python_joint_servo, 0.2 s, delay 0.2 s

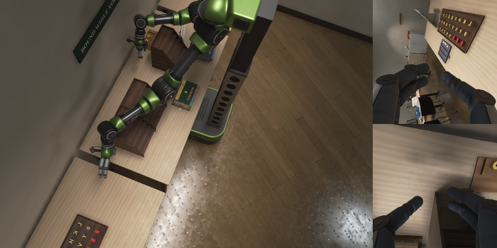R joints -31 21 73 36 -82 109, 501 106 157, -2 -6 -100, 20 -98 5, 38, tips 0 -27 145, 12 28 146, -12 28 146. L joints 59 38 55 -18 -71 47, 359 924 300, -19 91 -37, 13 -35 -93, 18, tips 0 18 146, 12 -17 147, -12 -17 147. Torso joints 836. Base. Camera -12 1059 1723, 5 -35 -94, -94 -33 7
right.servo_j([-0.550, 0.361, 1.275, 0.620, -1.436, 1.905])
right.gripper.move(0.038)
right.move_thumb(0.000, -0.027, 0.145)
right.move_index(0.012, 0.028, 0.146)
right.move_middle(-0.012, 0.028, 0.146)
left.servo_j([1.037, 0.670, 0.965, -0.312, -1.247, 0.817])
left.gripper.move(0.018)
left.move_thumb(0.000, 0.018, 0.146)
left.move_index(0.012, -0.017, 0.147)
left.move_middle(-0.012, -0.017, 0.147)
torso.move(0.836)
base.move(0.000, 0.000, 0.000)

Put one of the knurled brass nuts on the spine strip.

right.servo_j([-0.344, 0.226, 1.303, 0.544, -1.201, 2.253])
right.gripper.move(0.032)
right.move_thumb(0.000, -0.025, 0.145)
right.move_index(0.012, 0.026, 0.147)
right.move_middle(-0.012, 0.026, 0.147)
left.servo_j([1.037, 0.671, 0.962, -0.312, -1.246, 0.817])
